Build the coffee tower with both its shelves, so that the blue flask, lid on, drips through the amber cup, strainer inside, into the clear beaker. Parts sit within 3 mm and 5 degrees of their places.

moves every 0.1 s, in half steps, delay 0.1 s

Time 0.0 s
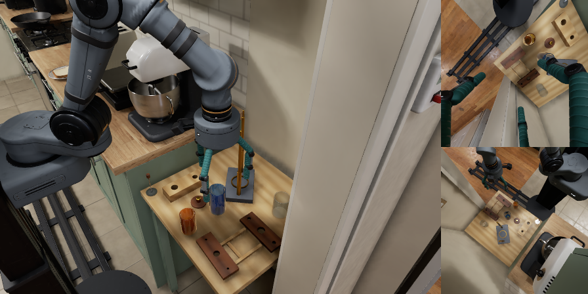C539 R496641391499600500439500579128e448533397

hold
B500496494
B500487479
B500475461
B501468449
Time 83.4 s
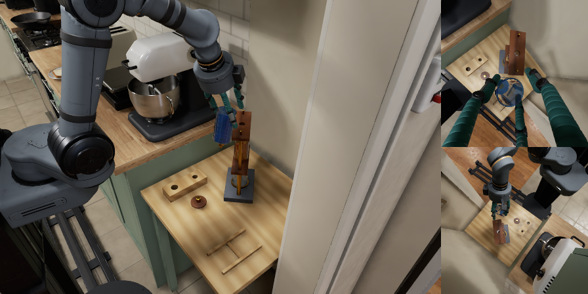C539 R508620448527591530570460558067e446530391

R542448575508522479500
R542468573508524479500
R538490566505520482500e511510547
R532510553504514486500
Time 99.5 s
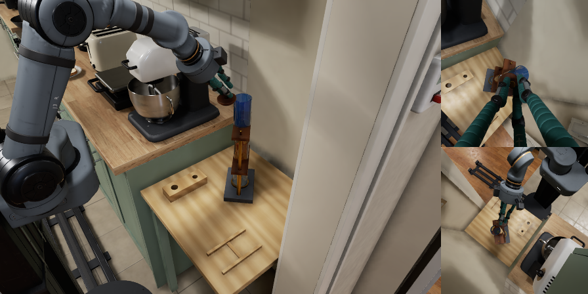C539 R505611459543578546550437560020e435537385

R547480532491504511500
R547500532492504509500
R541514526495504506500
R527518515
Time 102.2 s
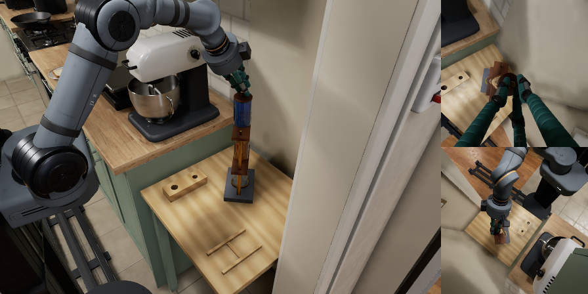C539 R517617467539583540555444562020e449543396

hold
hold
hold
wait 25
R500504500500500500512
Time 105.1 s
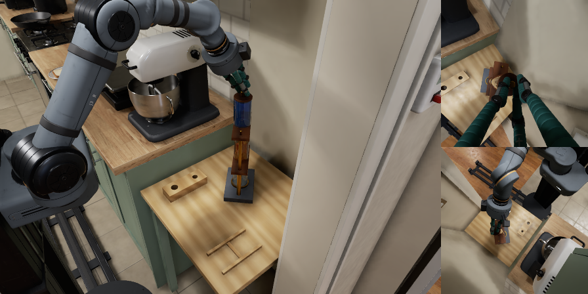C539 R517617467539583540555444562020e448543396

hold
hold
hold
R499496496
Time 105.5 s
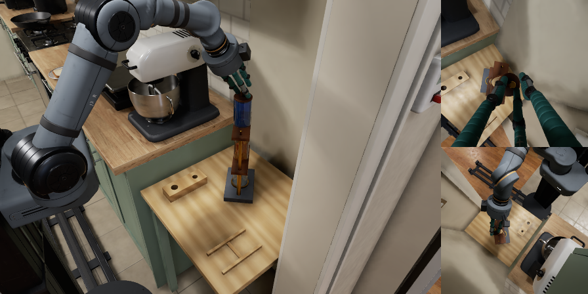C539 R517617467539583540555444562033e448543396

R491484490
R482468480
R470454469
R462448461
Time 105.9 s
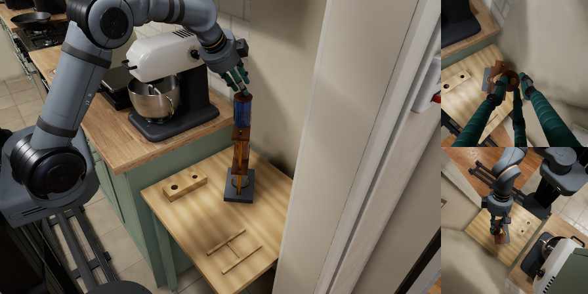C539 R515612464539583540555444561033e446541393

R456452456
R456462456
R462474463
R471482471499500502500
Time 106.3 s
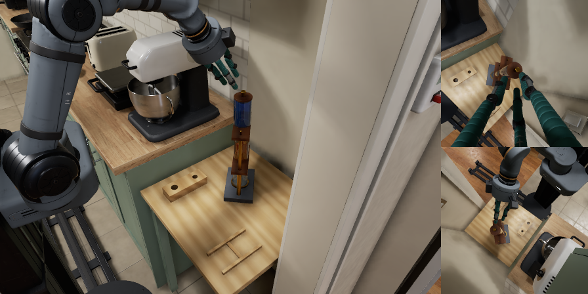C539 R505602454540582541555443561033e435534382

R485492484
hold
hold
hold
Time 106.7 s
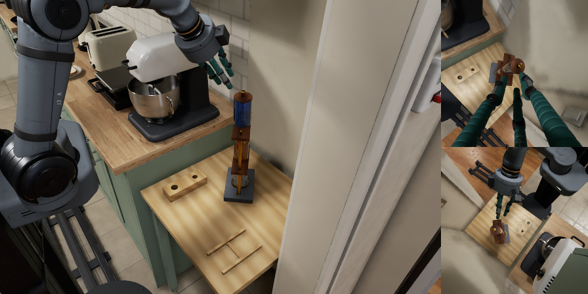C539 R503601452539583540556444561033e433533380

hold
hold
hold
hold
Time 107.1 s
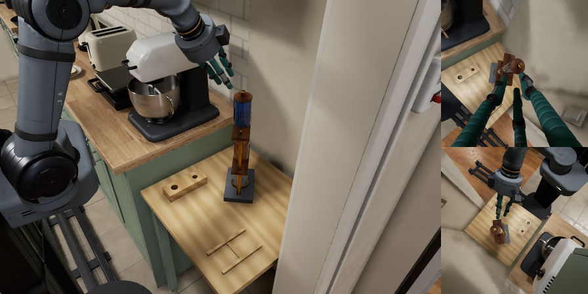C539 R503601452539583540556444562033e433533381

hold
hold
hold
hold
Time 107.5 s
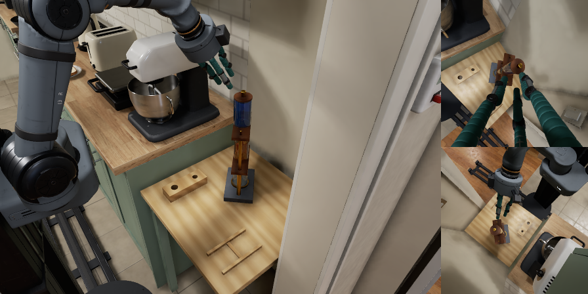C539 R503601452539583540556444562033e433533381

hold
hold
hold
hold
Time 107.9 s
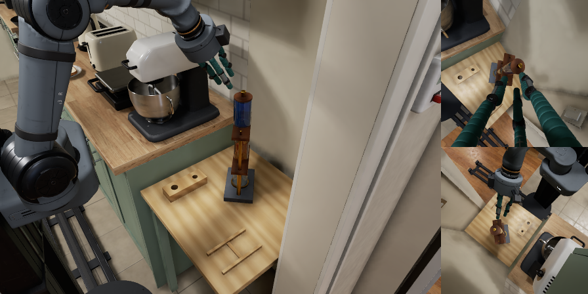C539 R503601452539583540556444562033e433533381

done
